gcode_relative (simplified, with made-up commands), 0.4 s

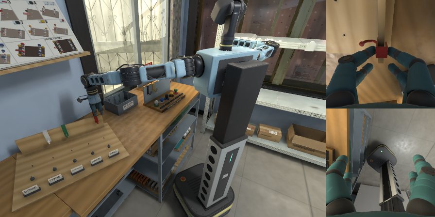R 347 -299 271, 0 0 -100, -68 -73 0, 112, tips 19 -66 131, 19 66 131, -19 66 131, -19 -66 131. L 352 688 128, 0 0 -100, 99 16 0, 15, tips 18 17 130, 19 -14 132, -19 -23 131, -19 23 131. Base. Camera -597 695 676, 77 -38 -52, -44 -90 0

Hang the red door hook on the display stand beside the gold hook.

T2 G91 G1 X-17.9 Y-29.0 Z38.8 A0.1 B0.0 C0.2 S0.6
